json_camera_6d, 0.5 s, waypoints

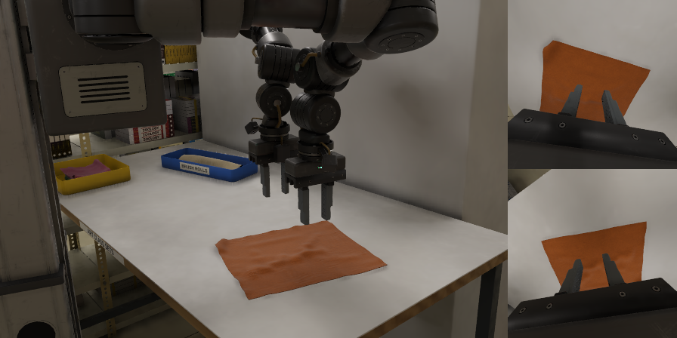R 122 92 993, 4 95 30, -91 15 -37, 37. L 50 47 1151, 4 96 29, 91 -15 38, 37. Base. Camera 514, -4 -96 -29
{"right": {"position": [0.122, 0.092, 0.993], "rotation": [0.403, 0.255, -0.879, -0.914, 0.155, -0.375], "gripper": 0.037}, "left": {"position": [0.050, 0.047, 1.151], "rotation": [-0.405, -0.254, 0.879, 0.914, -0.150, 0.378], "gripper": 0.037}, "base": [0.000, 0.000, 0.000]}

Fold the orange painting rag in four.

{"right": {"position": [0.122, 0.173, 1.028], "rotation": [0.356, 0.263, -0.897, -0.934, 0.138, -0.331], "gripper": 0.038}, "left": {"position": [0.056, 0.126, 1.193], "rotation": [-0.352, -0.258, 0.900, 0.935, -0.136, 0.327], "gripper": 0.037}, "base": [0.000, 0.000, 0.000]}
